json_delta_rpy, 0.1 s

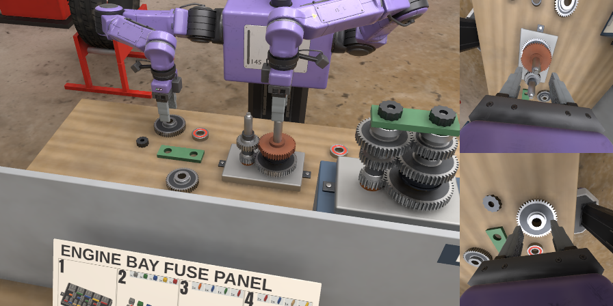R 339 -293 863, 0 0 -100, -100 3 0, 56. L 478 43 1010, 0 0 -100, 100 -2 0, 56. Base. Camera 1388 94 1662, -74 -14 -66, -18 98 -1

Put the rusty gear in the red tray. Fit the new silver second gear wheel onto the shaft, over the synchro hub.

{"left": {"position": {"x": 0.1, "y": -0.1, "z": -10.9}}}
